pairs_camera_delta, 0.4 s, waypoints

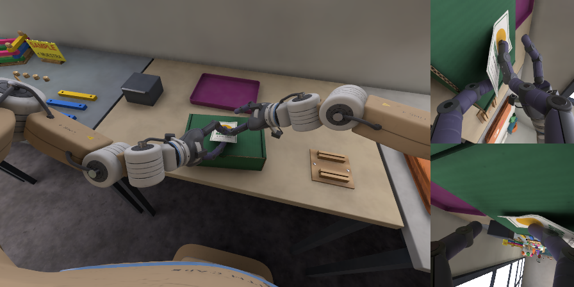R 56 -78 600, -60 -4 80, -53 77 -36, 58, tips 0 -34 146, 0 41 147. L 21 -15 525, 65 -23 73, 11 -91 -39, 18, tips 0 16 146, 0 -18 148. Base. Head 13 52. Camera 526, 0 -61 -80

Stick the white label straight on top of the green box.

R: position x=+1 y=+4 z=+5 rotation rx=+0.3 ry=+0.9 rz=-0.5 grip=-1 thumb thumb_x=+0 thumb_y=+0 thumb_z=+0 index index_x=+0 index_y=-2 index_z=+1 | L: position x=+0 y=+1 z=-3 rotation rx=-0.1 ry=+0.3 rz=+0.1 grip=-5 thumb thumb_x=+0 thumb_y=+0 thumb_z=+0 index index_x=+0 index_y=+5 index_z=-2 | base forward=+0 left=+0 turn_left=+0.0
